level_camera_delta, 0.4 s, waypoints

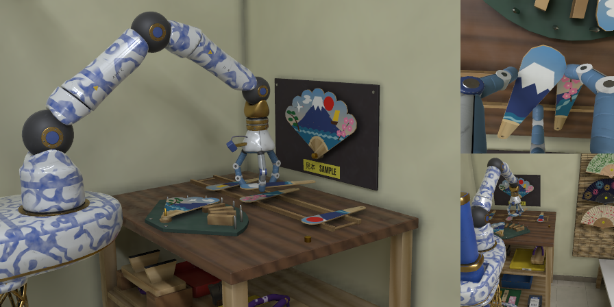R 67 398 1614, 1 100 -1, -13 1 99, 71, tips 0 -37 147, 40 25 146, -39 24 147. Base. Camera 473, -1 19 98, 100 3 0

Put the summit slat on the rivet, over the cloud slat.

R478492490502578499485t500504499i499498500m500498500
